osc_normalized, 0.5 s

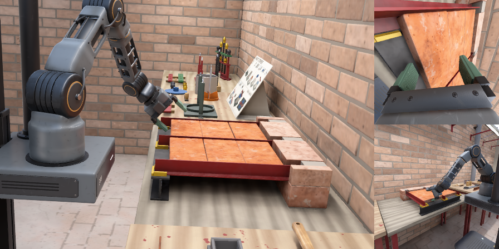R 349 464 897, 75 12 -65, 65 1 76, 90. Base. Camera 377 -1087 1298, 1 96 -26, 100 0 6

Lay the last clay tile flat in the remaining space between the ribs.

[-0.067, 0.003, 0.319, 0.000, 0.000, 0.000, -0.92, 0.000, 0.000, 0.000]
